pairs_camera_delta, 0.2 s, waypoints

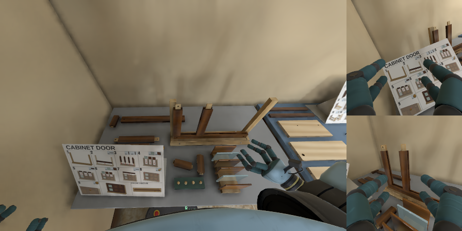R 301 138 467, -58 -56 59, 82 -40 42, 60, tips 19 -38 131, 19 38 131, -19 38 131, -19 -38 131. L -378 255 285, 27 -68 68, 91 41 6, 69, tips 19 43 131, 19 -42 131, -19 -42 131, -19 42 131. Base. Camera 1467, 0 -64 -77

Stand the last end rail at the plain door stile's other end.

R: position x=+0 y=+0 z=+1 grip=+1 thumb thumb_x=+0 thumb_y=-1 thumb_z=+1 index index_x=+0 index_y=+0 index_z=+0 middle middle_x=+0 middle_y=+1 middle_z=+0 ring ring_x=+0 ring_y=-1 ring_z=+0 | L: position x=+0 y=+0 z=+0 grip=+1 thumb thumb_x=+0 thumb_y=+0 thumb_z=+0 index index_x=+0 index_y=+0 index_z=+0 middle middle_x=+0 middle_y=+0 middle_z=+0 ring ring_x=+0 ring_y=+0 ring_z=+0 | base forward=+4 left=-13 turn_left=-7.0
